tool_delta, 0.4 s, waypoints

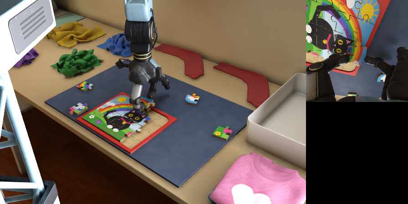R -56 709 1038, 1 100 2, 45 -2 89, 41, tips 0 -33 158, 30 115 164, 0 31 160, -30 115 164. Camera 1520, -2 56 83, 100 4 0

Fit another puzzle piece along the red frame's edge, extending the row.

R467484513500499531485t500502499i500500500m500497499r500500500
